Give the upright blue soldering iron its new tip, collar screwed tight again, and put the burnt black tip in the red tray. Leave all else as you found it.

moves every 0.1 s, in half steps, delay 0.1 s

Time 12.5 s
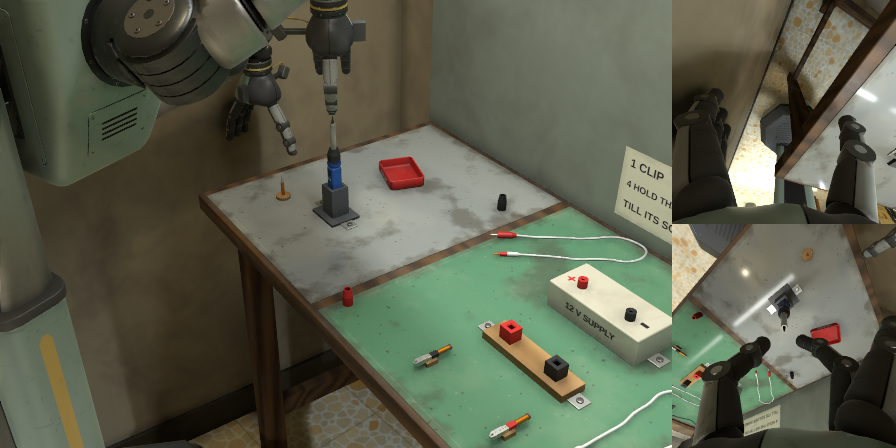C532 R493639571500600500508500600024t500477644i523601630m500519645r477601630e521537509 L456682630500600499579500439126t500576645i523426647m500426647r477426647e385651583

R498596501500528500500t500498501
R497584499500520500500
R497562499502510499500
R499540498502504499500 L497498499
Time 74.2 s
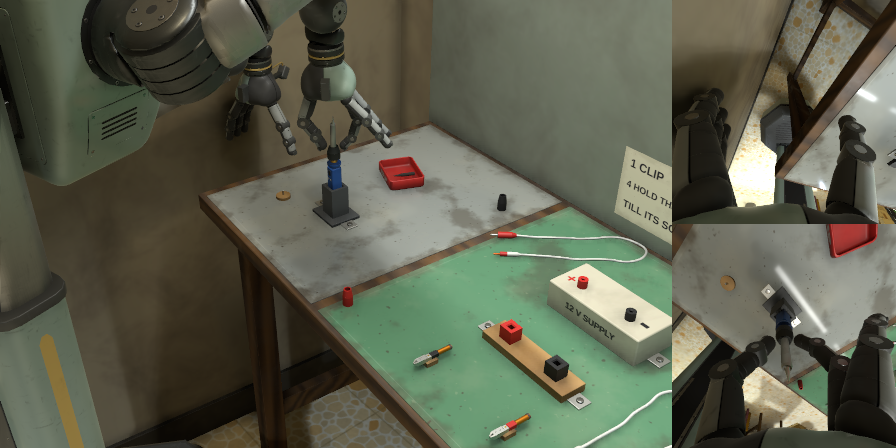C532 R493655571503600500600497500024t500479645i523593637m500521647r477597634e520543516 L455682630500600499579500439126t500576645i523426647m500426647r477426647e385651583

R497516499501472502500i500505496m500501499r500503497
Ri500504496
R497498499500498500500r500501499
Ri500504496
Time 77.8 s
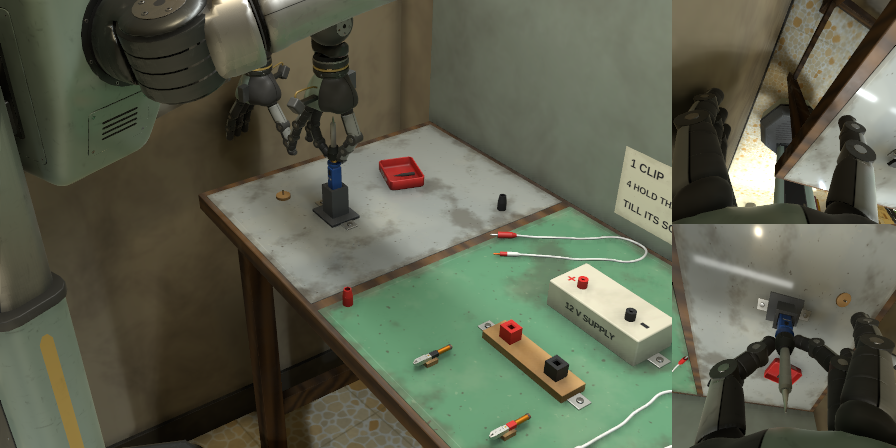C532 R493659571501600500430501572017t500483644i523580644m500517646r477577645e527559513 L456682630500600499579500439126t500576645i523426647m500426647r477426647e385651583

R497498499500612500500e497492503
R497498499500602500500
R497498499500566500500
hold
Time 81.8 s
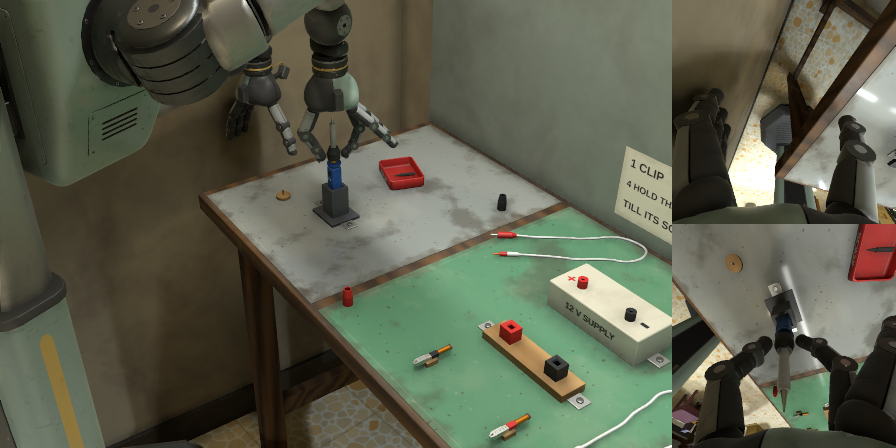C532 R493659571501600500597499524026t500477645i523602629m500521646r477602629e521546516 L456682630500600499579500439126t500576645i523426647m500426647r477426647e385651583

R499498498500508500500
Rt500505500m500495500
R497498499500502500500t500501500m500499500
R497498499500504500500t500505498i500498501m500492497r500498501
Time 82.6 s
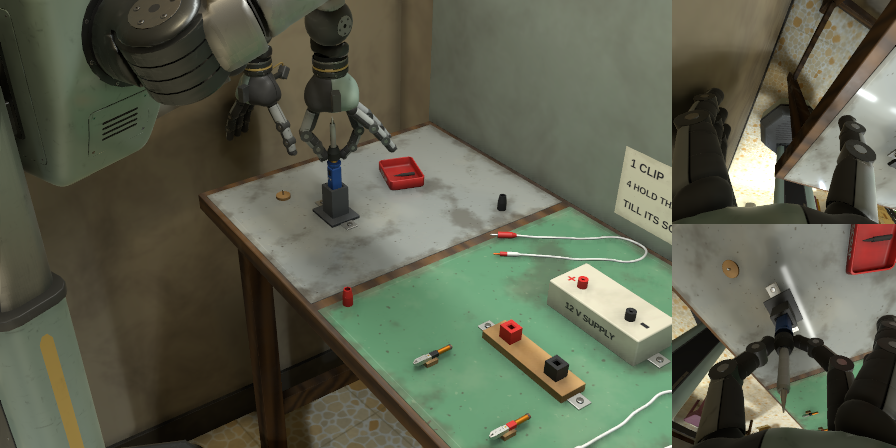C532 R493659571501600500599499514017t500482645i523598633m500517646r477598633e522546516 L456683630500600499579500439126t500576645i523426647m500426647r477426647e385651583

R497498499500608500500i500493505r500493505
R499498498500610500500i500493504r500493504e509518496
R499498498500610500500i500493504r500493504
R497498499500610500500i500493504r500493504
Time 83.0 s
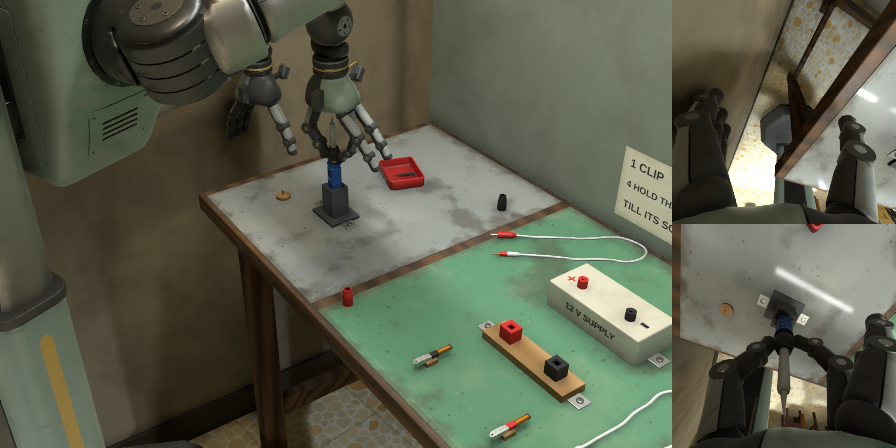C532 R493659570500600500582499443017t500482645i523590639m500516646r477590639e524551515 L456682630500600499579500439126t500576645i523426647m500426647r477426647e385651583

R497498499500610500500i500493504r500493504
R497498499500610500500i500493504r500493504e506516498
R497498499500612500500i500494503r500494503
R497498499500610500500
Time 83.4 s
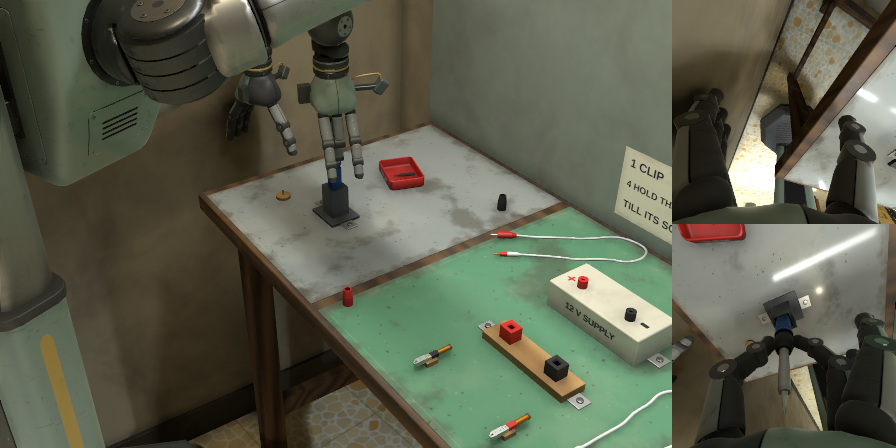C532 R493659570500600500503500400017t500482645i523582643m500516646r477582644e526556513 L456683630500600499579500439126t500576645i523426647m500426647r477426647e385651583

R500498500500612500500e503514501
R500498500500610500500
R497498499500610500500
R497498499500610500500e499502503
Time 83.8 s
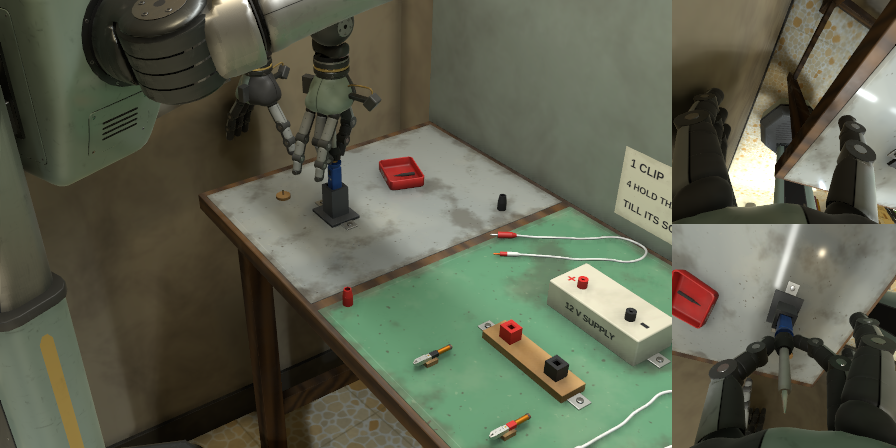C532 R493660570500600500428500430017t500482645i523579645m500517646r477579645e527559513 L456682630500600499579500439126t500576645i523426647m500426647r477426647e385651583

R497498499500612500500e494490507
R497498499500610500500
R498498501500610500500
R500498500500612500500e497494503
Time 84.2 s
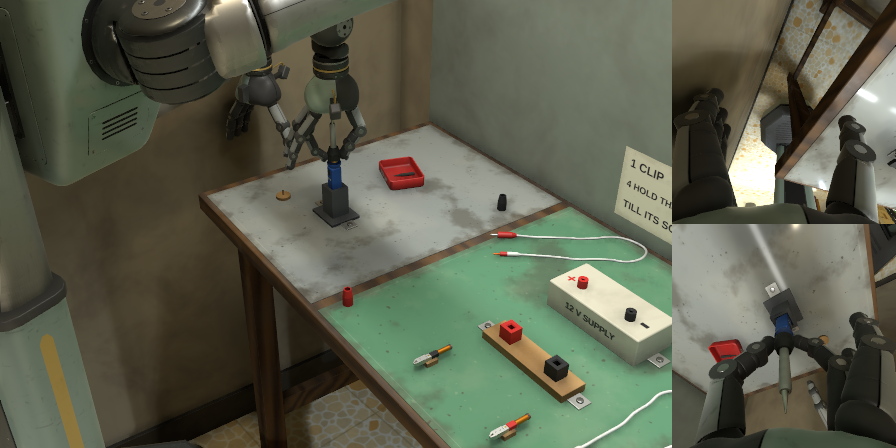C532 R493660571500600500400500507017t500482645i523579645m500517646r477579645e527560513 L455683630500600499579500439126t500576645i523426647m500426647r477426647e385651583

R499498498500612500500
R497498499500610500500e499502503
R497498499500612500500e499498503
R499498498500612500500e494490507
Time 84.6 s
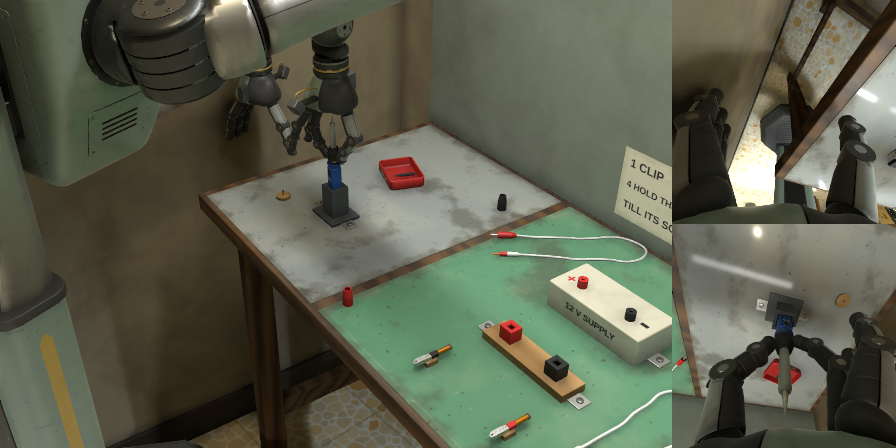C532 R493660571500600500438500578017t500482645i523579645m500517646r477579645e527559513 L456682630500600499579500439126t500576645i523426647m500426647r477426647e385651583

R497498499500610500500
R497498499500602500500
R499498498500564500500
R499498498500524500500
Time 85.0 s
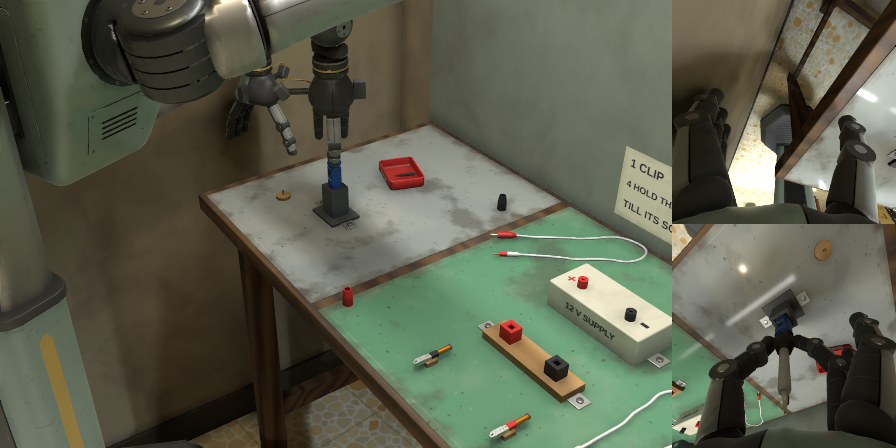C532 R493660571501600500510500600017t500482645i523579645m500517646r477579645e527560513 L455683630500600499579500439126t500576645i523426647m500426647r477426647e385651583

hold
hold
R497498499500494500500t500509497i500499500m500486495r500499500
R497498499500488500500t500503499m500495498
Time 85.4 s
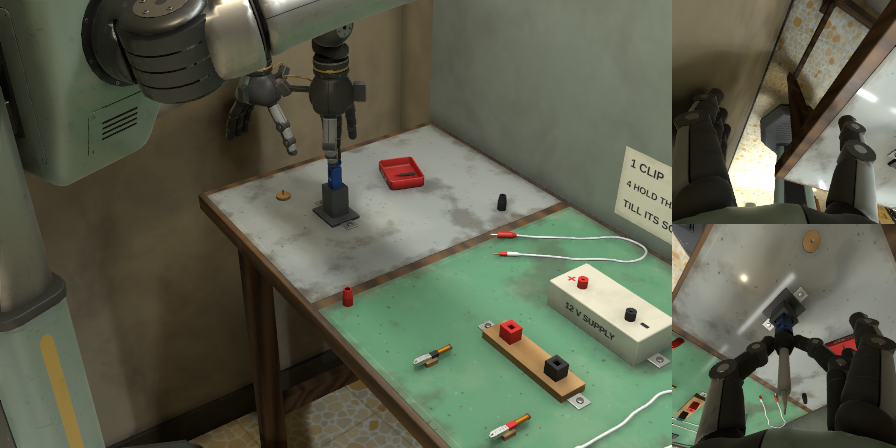C532 R493660570500600500514500599017t500482645i523579645m500517646r477579645e527560513 L456683630500600499579500439126t500576645i523426647m500426647r477426647e385651583

R497498499500488500500t500499500i500501500m500501500r500501500
R497498499500482500500i500501500r500501500
R497498499500448500500t500499500e494490507
R498498501500410500500t500499500m500500499
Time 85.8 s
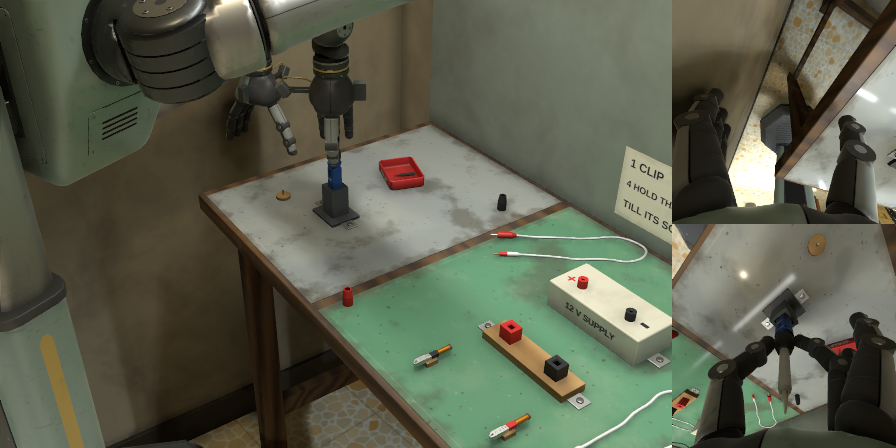C532 R493660570500600500499500600021t500480645i523579645m500519647r477579645e527559513 L456683630500600499579500439126t500576645i523426647m500426647r477426647e385651583

R497498499499392498500t500497500m500502500e494484507
R497498499500390500500
R499498498500390500500m500502500e493480505
R499498498502388499500i500508496r500508496
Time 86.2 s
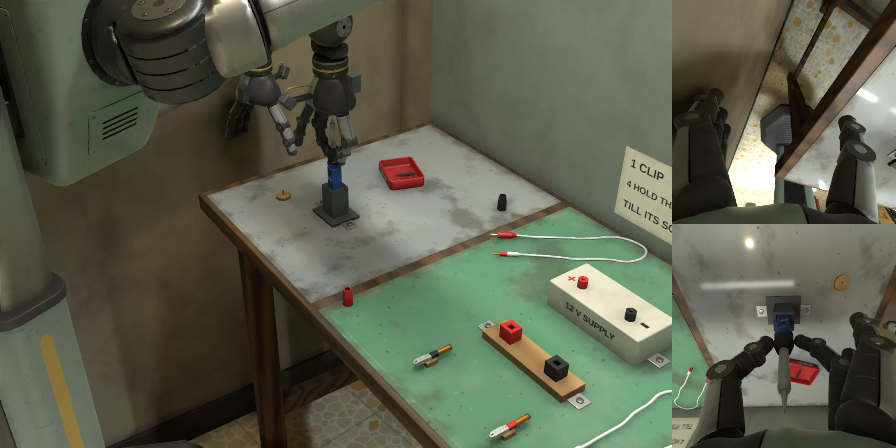C532 R493660571500600500436500577024t500478645i523579645m500520646r477579645e526557513 L456683630500600499579500439126t500576645i523426647m500426647r477426647e385651583

R497498499502388499500i500514492m500501500r500514492
R497500499499390498500i500518489r500517489e491482508
R497498499499390498500r500515489
R497498499500390500500i500510492r500511492e489480509
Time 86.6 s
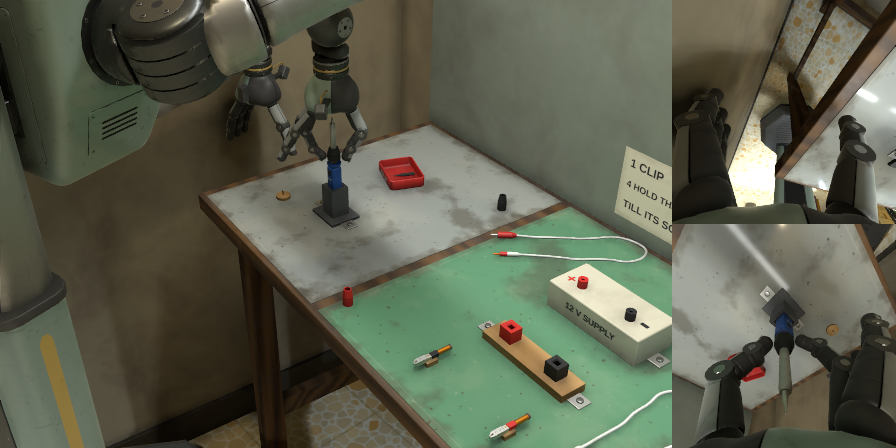C532 R493660571501600500400501493026t500477645i523594636m500521646r477593637e524551515 L456683630500600499579500439126t500576645i523426647m500426647r477426647e385651583

R497498499500390500500i500506495
R497498499500390500500r500504497
R497498499500390500500i500504496e489482509
R497498499500390500500i500502498e495492504
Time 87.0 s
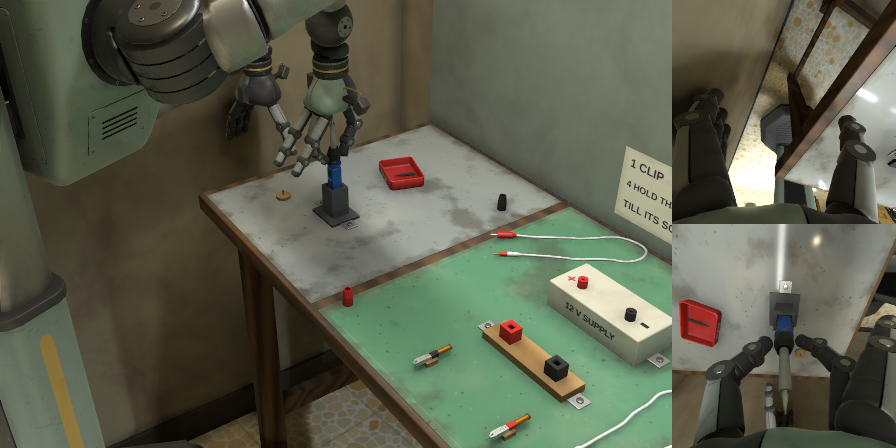C532 R493660571500600500438500421026t500477645i523601631m500521646r477602630e522547516 L456683630500600499579500439126t500576645i523426647m500426647r477426647e385651583

R497498499502390499500i500502498
R499498498502390499500i500504497
R499498498499388498500e501502502
R497500499499390498500i500502498e503512503
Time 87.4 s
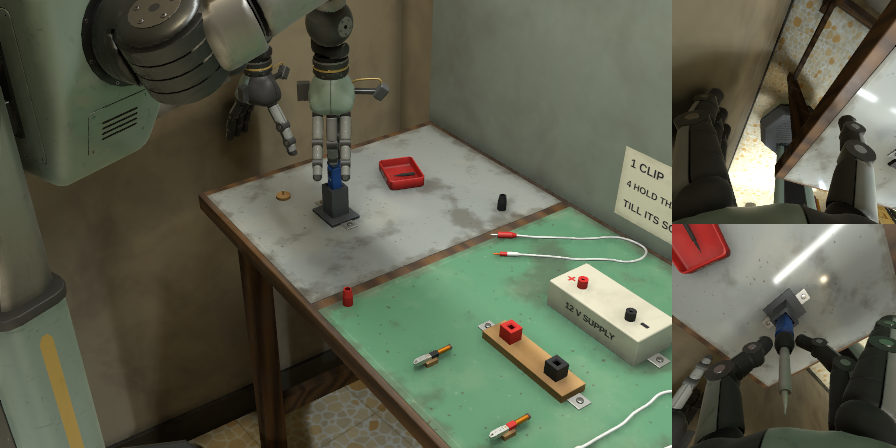C532 R493660571500600500507500400026t500477645i523601631m500521646r477603629e522546516 L456683630500600499579500439126t500576645i523426647m500426647r477426647e385651583

R497500499500390500500
R498498501500390500500e499500503
R497496499500390500500e501504502
R497498499500390500500
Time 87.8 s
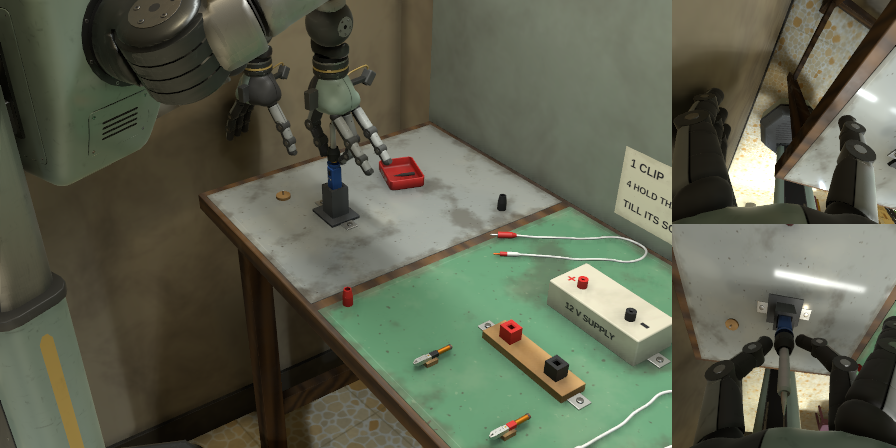C532 R493660571501600500584499446026t500477645i523603629m500521646r477603629e522547516 L456683630500600499579500439126t500576645i523426647m500426647r477426647e385651583

R497498499500390500500
R499498498502396499500
R497498499502434499500
hold
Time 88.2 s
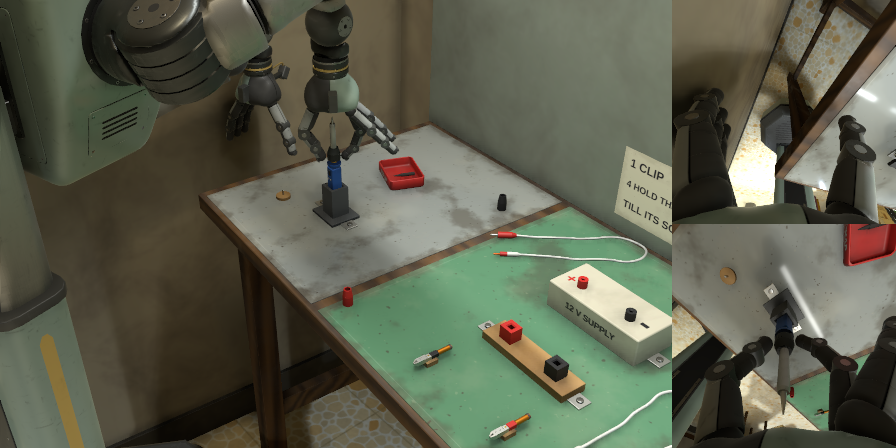C532 R493660571500600500598500520026t500477645i523603629m500521646r477603629e521544516 L455683630500600499579500439126t500576645i523426647m500426647r477426647e385651583

hold
hold
R499498498500506500500t500503500m500497500
R499498498500512500500t500505500m500496500
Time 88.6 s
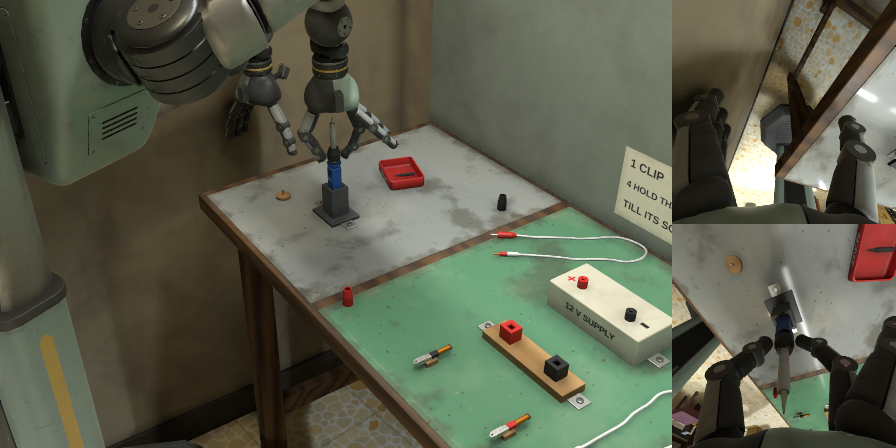C532 R493660571501600500597499524026t500477645i523603629m500521646r477603629e521544517 L456683630500600499579500439126t500576645i523426647m500426647r477426647e385651583

Rm500496500
R497498499500504500500t500505500m500496500
Rt500502499m500497499
R497498499500502500500t500506497i500496503m500489496r500498502
